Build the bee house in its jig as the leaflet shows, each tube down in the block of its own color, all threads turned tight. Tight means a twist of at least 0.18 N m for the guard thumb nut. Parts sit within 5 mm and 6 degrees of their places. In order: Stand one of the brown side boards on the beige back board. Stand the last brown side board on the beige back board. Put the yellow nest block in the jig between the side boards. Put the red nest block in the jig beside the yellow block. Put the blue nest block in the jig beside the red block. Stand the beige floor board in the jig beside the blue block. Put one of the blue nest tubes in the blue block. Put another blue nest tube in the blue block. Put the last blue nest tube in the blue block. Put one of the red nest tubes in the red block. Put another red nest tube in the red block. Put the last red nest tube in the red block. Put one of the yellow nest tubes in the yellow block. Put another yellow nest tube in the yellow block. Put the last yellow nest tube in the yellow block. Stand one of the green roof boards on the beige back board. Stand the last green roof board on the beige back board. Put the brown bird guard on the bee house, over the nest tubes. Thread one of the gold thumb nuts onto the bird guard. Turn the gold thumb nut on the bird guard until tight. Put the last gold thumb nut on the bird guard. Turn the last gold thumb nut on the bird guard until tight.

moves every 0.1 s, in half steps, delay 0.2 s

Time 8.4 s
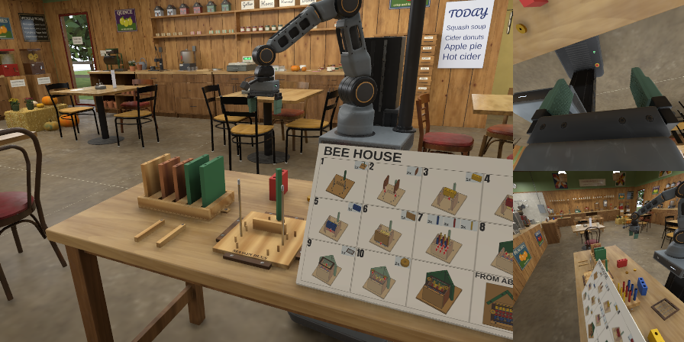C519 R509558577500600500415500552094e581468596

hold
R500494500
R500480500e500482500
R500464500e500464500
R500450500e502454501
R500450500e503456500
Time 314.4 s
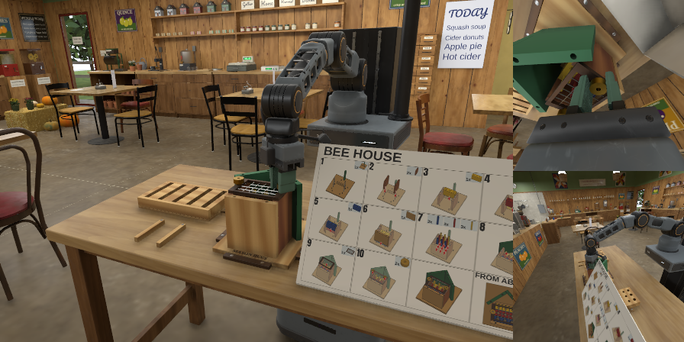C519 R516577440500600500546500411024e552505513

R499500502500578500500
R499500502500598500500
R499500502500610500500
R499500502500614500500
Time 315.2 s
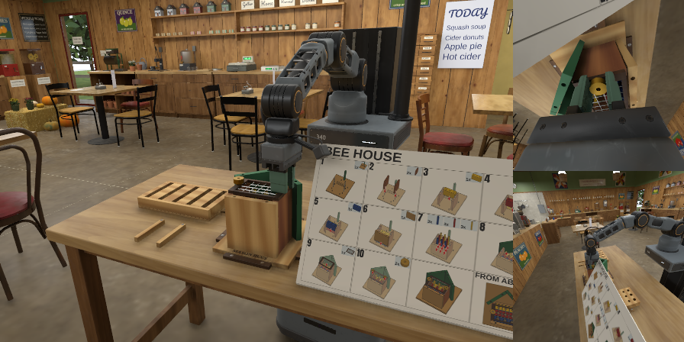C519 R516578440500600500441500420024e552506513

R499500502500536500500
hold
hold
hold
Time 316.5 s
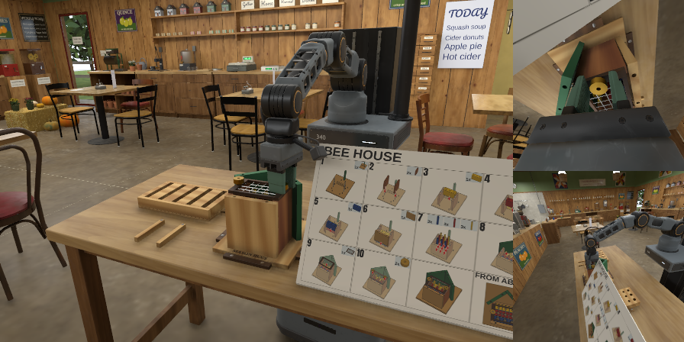C519 R516578440500600500458500409033e552505513

R500500500500392500483
R500500500500410500500
R500498500500434500500
R500498500500464500500
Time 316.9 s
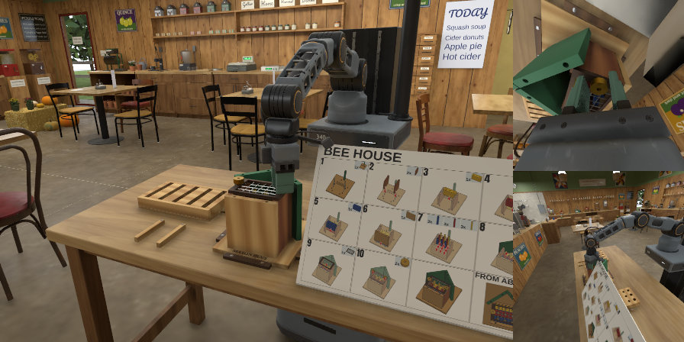C519 R516578440500600500524500403033e552505513

hold
hold
hold
hold
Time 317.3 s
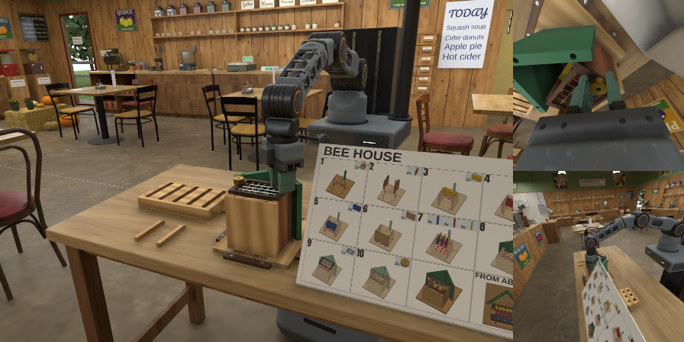C519 R516578440500600500545500411025e552505513

hold
hold
hold
hold
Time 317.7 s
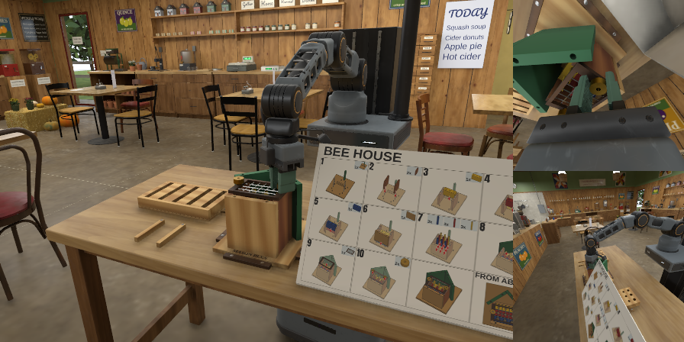C519 R516578440500600500545500411025e552505513

hold
hold
hold
hold
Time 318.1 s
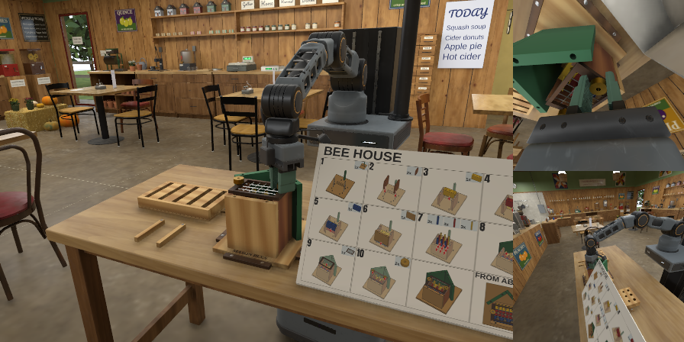C519 R516578440500600500545500411025e552505513

hold
hold
hold
R499498502500522500500
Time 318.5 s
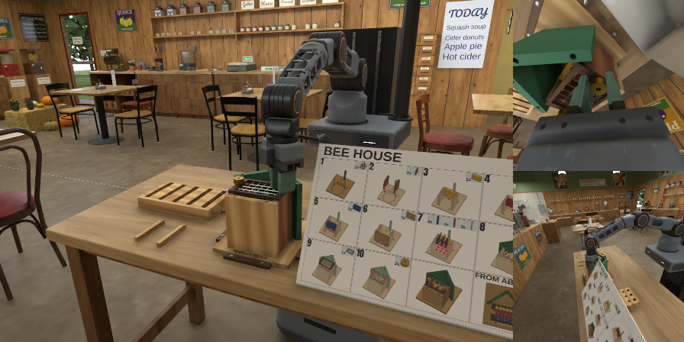C519 R516578440500600500545500411025e552505513

R499498502500548500500
R500498500500576500500
R500498500500598500500
R500498500500610500500
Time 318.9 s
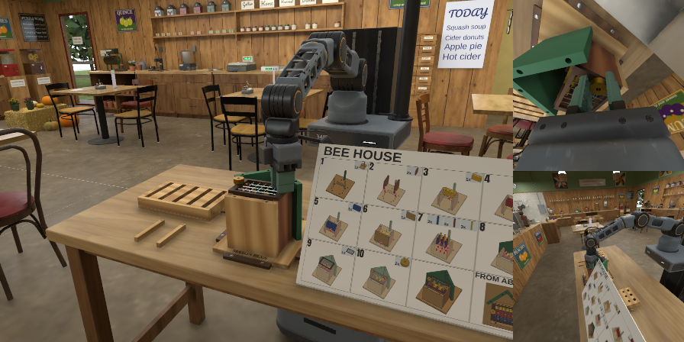C519 R516578440500600500524500403025e552505513

R500498500500610500500
R500498500500610500500
R500498500499608502510
R500498500499590502508
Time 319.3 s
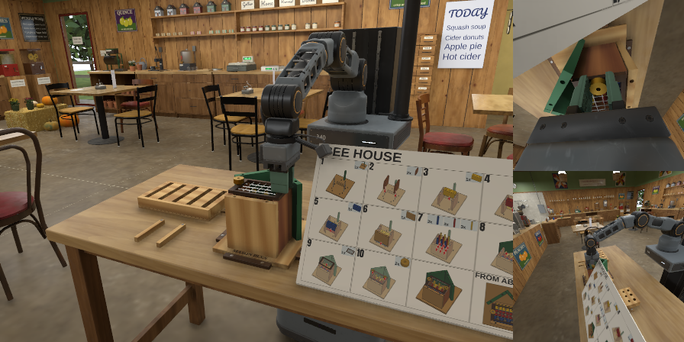C519 R516578440500600500450500413025e552506513

R500498500500566500500
R500498500500536500500
R500500500500514500500
hold
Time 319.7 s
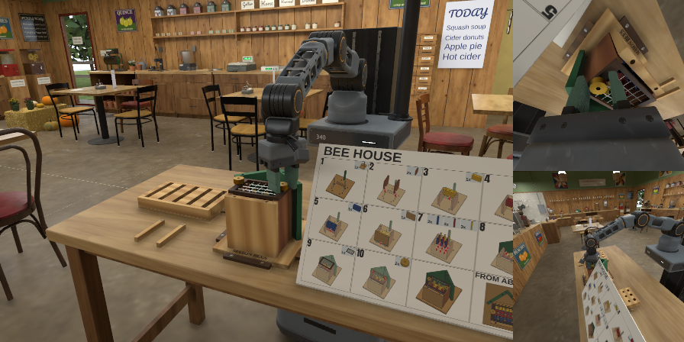C519 R516577440500600500410500456033e552505513

hold
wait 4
R500502500
hold
hold
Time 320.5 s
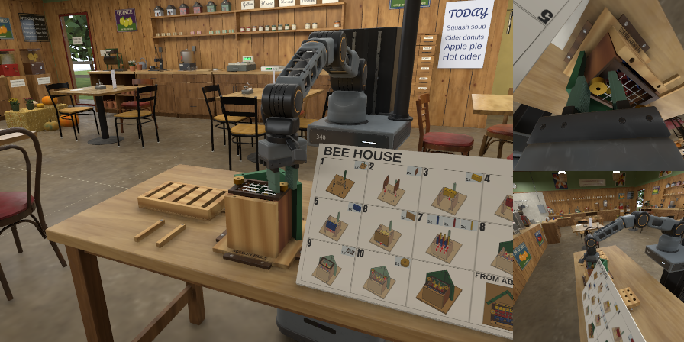C519 R516577440500600500410500457033e552505513

hold
R500500500500478500500
R500500500500452500500
R500500500500422500500
R500500500500402500500
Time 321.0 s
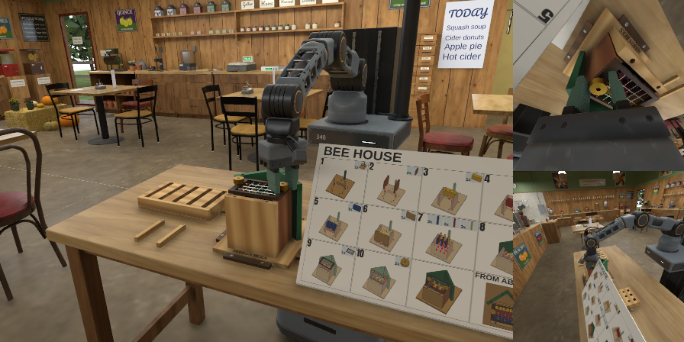C519 R516578440500600500415500448033e552505513

R500498500500392500500
R500500500500388500500
R500500500500388500500
R500500500500392500483
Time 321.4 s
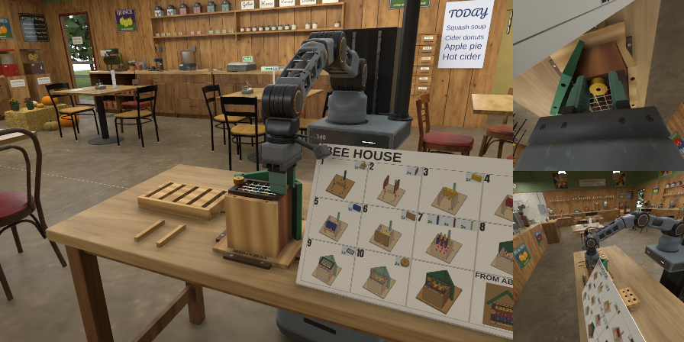C519 R516577440500600500468500405033e552505513

R500498500500410500500
R499500502500434500500
R500500500500466500500
R500500500500488500500
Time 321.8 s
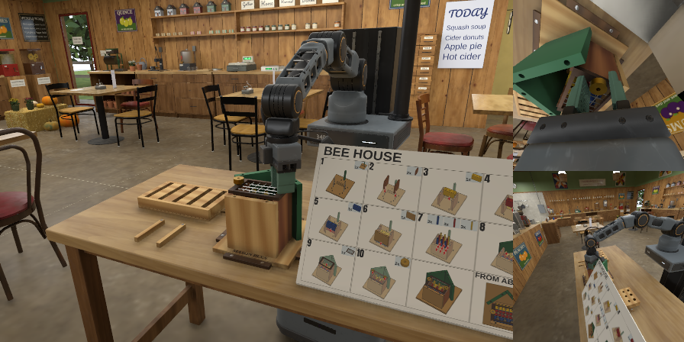C519 R516577440500600500537500407029e552505513

hold
hold
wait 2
R500500500500522500500
R500500500500548500500
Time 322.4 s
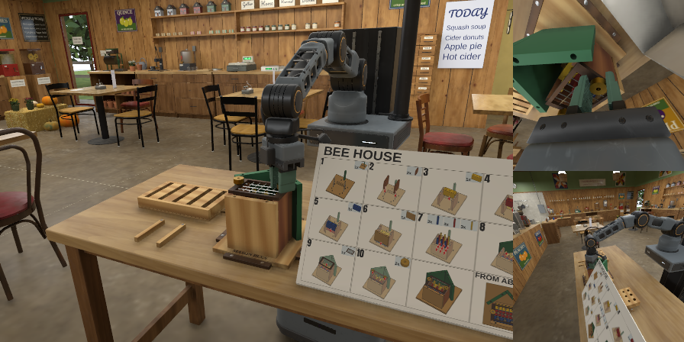C519 R516577440500600500546500411025e552505513

R500500500500578500500
R500500500500598500500
R500500500500608500500
R500500500500608500500
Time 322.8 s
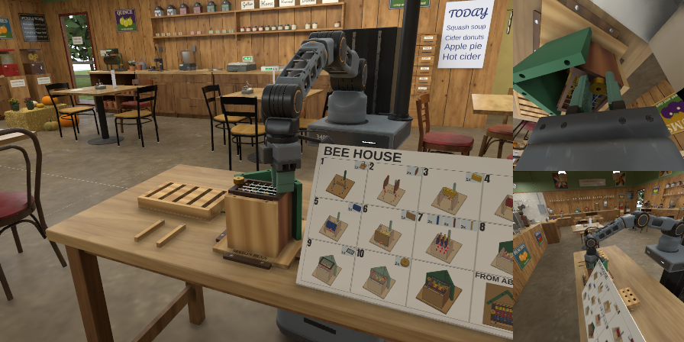C519 R516577440500600500516500401025e552505513

R500500500500590500500
R500500500500570500500
R500500500500558500500
R500500500500556500510
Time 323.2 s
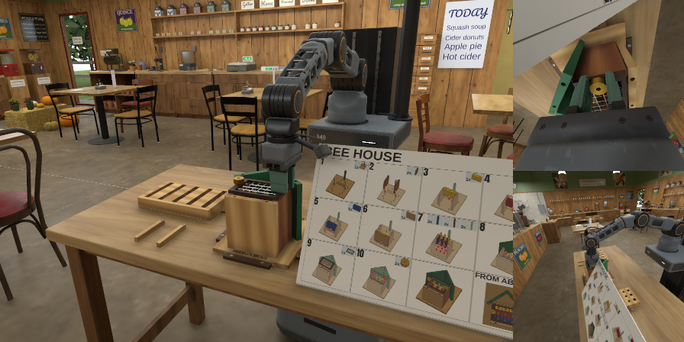C519 R516577440500600500442500419025e552505513

R500500500500556500508
R500500500500552500500
R500500500500534500500
hold
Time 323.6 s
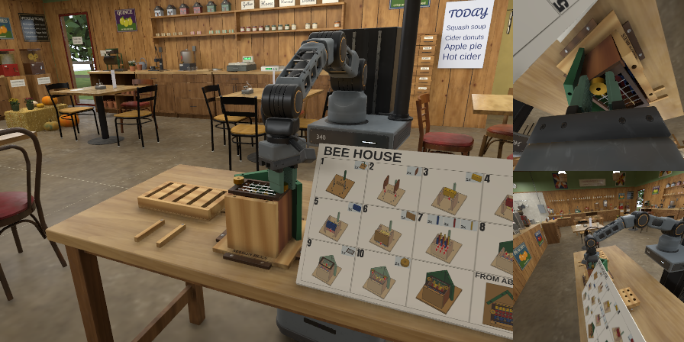C519 R516578440500600500414500449025e552505513

hold
hold
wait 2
R500500500500478500500
R500500500500452500500
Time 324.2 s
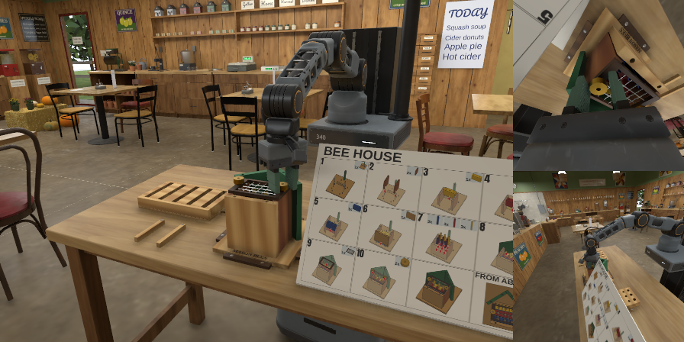C519 R516578440500600500409500457033e552505513

R500500500500422500500
R500500500500402500500
R500500500500392500500
R500500500500388500500
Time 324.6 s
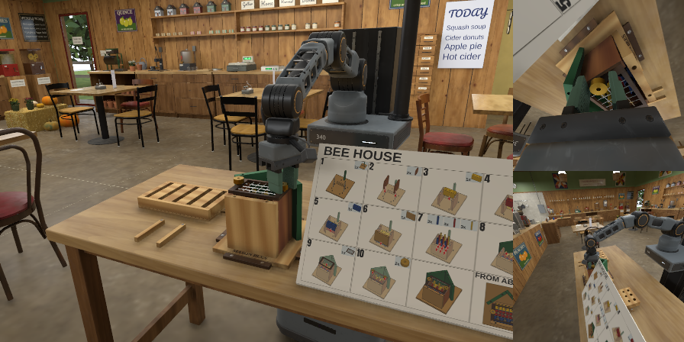C519 R516578440500600500434500425033e552505513

R500500500500388500500
R499500502500392500483
R499500502500410500500
R500498500500434500500
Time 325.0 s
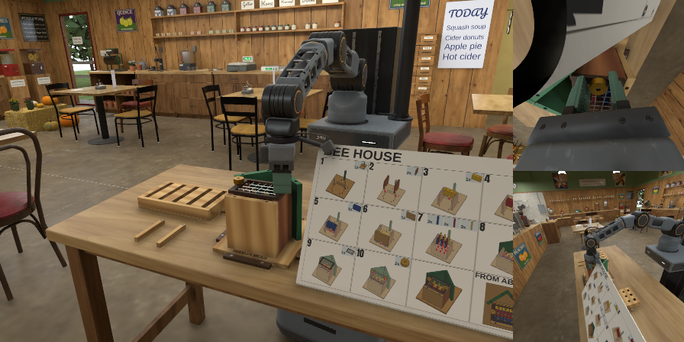C519 R516578440500600500497500400033e552505513

R500498500500464500500
hold
R500500500500498500500
hold
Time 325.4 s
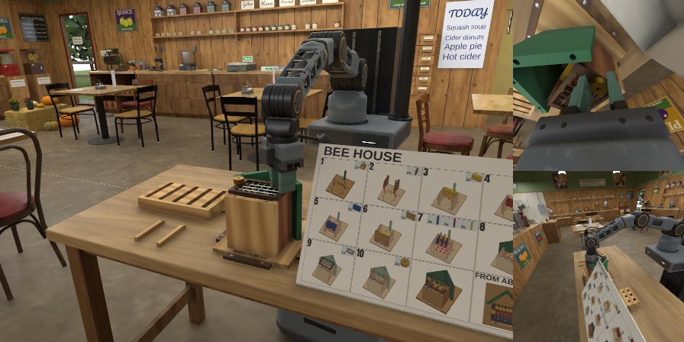C519 R516577440500600500545500411025e552505513

hold
hold
R500500500500522500500
R500500500500546500500
R500500500500556500500
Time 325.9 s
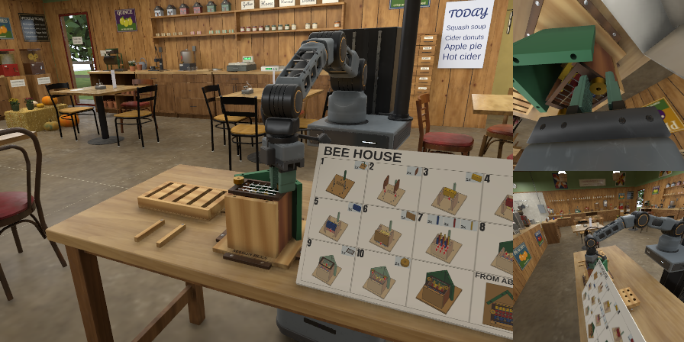C519 R516577440500600500545500411025e552505513

R500500500500556500500
R500500500500556500500
R500500500500554500500
R500500500500554500500
